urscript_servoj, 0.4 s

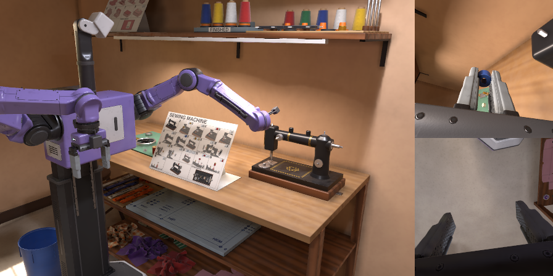R joints 151 58 49 129 -28 -102 90, 368 -211 1035, 0 0 -100, 0 100 0, 94. L joints 126 14 -7 66 -24 -132 -79, 481 559 1081, -60 78 -15, 31 5 -95, 19. Torso joints 707. Base. Camera 1287 -773 1445, -60 74 -29, 78 63 1
servoj([2.6378, 1.0204, 0.8548, 2.2569, -0.4844, -1.7724, 1.5631]) # right
rq_move(0) # right
servoj([2.1935, 0.2460, -0.1239, 1.1472, -0.4176, -2.3111, -1.3857]) # left
rq_move(203) # left
set_torso([0.707])
set_base([0.000, 0.000, 0.0000])

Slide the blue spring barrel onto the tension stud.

servoj([2.6391, 1.0200, 0.8551, 2.2563, -0.4819, -1.7738, 1.5634]) # right
servoj([1.9531, 0.2218, 0.0958, 1.1242, -0.9877, -2.0603, -1.6244]) # left
rq_move(255) # left
